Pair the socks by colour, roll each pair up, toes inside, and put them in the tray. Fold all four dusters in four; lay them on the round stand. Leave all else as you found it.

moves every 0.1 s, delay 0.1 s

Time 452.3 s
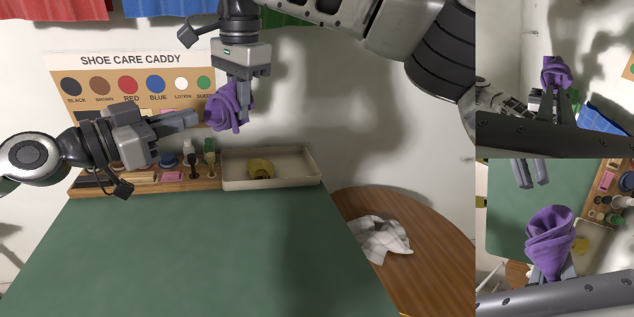C536 R499548355500600500443500582015e554510311 L481542342582500558442494581007e380541265 E492536

R514501505501510502500
R517502507501513502500
R519504507502515502500
R520504508502516502500
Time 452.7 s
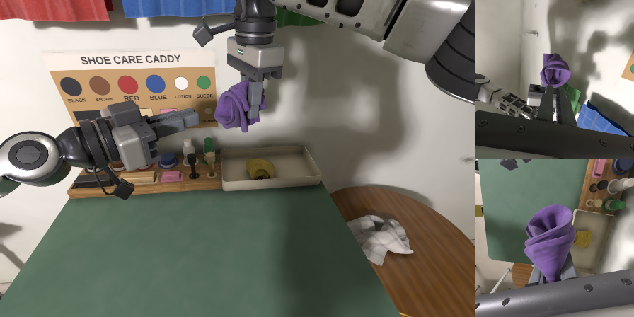C536 R506549358497600502457497590015e559510310 L481542342582500558442494581007e380541265 E492536

R519505509502516502500
R519506509502516502500
R518508509502517502500
R518508509502517502500
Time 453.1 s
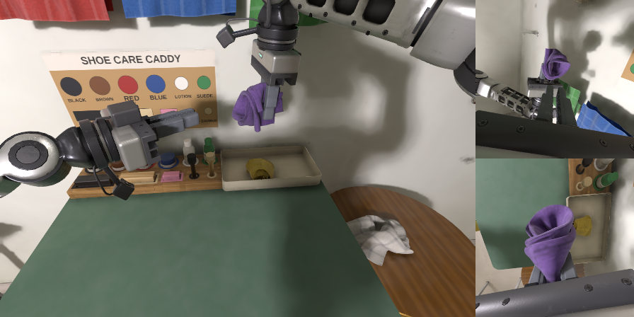C536 R514551361495600506480493598015e568511310 L481542342582500558442494582007e380541265 E492536

R517509510503516502500e514501497
R517509510503516502500
R516509510502516502500
R515511510502516502500
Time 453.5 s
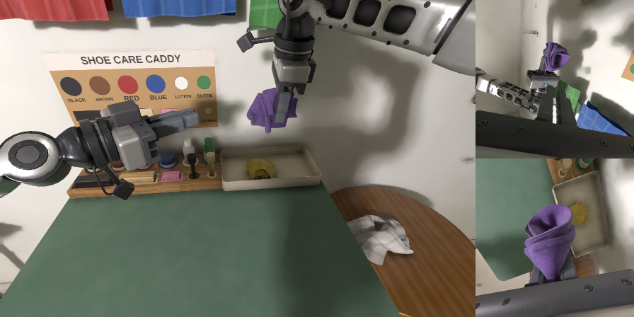C536 R522555365494599511505489599015e574512308 L481542342582500558442494581007e380541265 E492536

R515512510502517502500
R515512510502516502500
R514513510502516503500
R513513510503516503500
